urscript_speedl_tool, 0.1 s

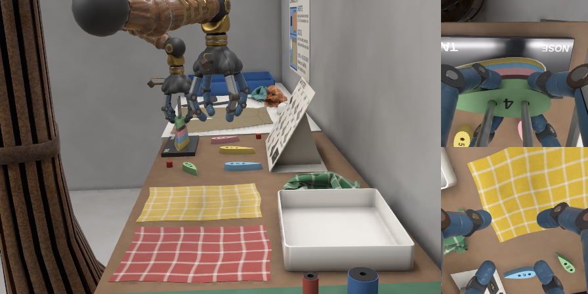R -13 263 1364, 1 100 0, -47 0 88, 85, tips 0 -52 179, 51 0 179, 0 52 179, -52 0 179. L -182 404 2015, 0 100 0, -70 0 71, 53, tips 0 36 178, 37 1 178, -2 -37 178, -38 -1 178. Base. Camera 522, -1 26 97, 100 4 0

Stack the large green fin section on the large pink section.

speedl(in_tool([0.000, 0.000, 0.000, 0.00, 0.00, 0.00]), a=5) # right
rq_move(144) # right
set_thumb([0.000, 0.000, 0.000]) # right
set_index([0.000, 0.000, 0.000]) # right
set_middle([0.000, 0.000, 0.000]) # right
set_ring([0.000, 0.000, 0.000]) # right
speedl(in_tool([0.000, 0.000, 0.025, 0.00, 0.00, 0.00]), a=5) # left
rq_move(206) # left
set_thumb([0.000, 0.000, 0.000]) # left
set_index([0.000, 0.000, 0.000]) # left
set_middle([0.000, 0.000, 0.000]) # left
set_ring([0.000, 0.000, 0.000]) # left
set_base([0.000, 0.000, 0.00])
